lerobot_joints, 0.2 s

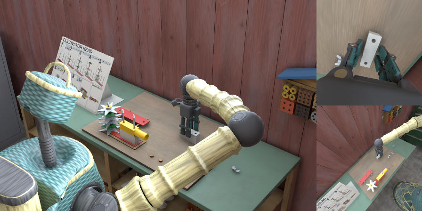R joints 123 35 62 104 -65 -77 -27, 722 -109 68, 0 0 -100, 100 -8 0, 44. Torso joints 474. Camera -588 -949 1194, 67 52 -54, 60 -80 -3
{"j1.pos": 123.4, "j2.pos": 35.1, "j3.pos": 61.5, "j4.pos": 103.7, "j5.pos": -65.0, "j6.pos": -77.3, "j7.pos": -26.6, "grip.pos": 39, "t1.pos": 473.6}

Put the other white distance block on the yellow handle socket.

{"j1.pos": 123.4, "j2.pos": 35.1, "j3.pos": 61.5, "j4.pos": 103.6, "j5.pos": -65.0, "j6.pos": -77.3, "j7.pos": -26.6, "grip.pos": 19, "t1.pos": 473.6}
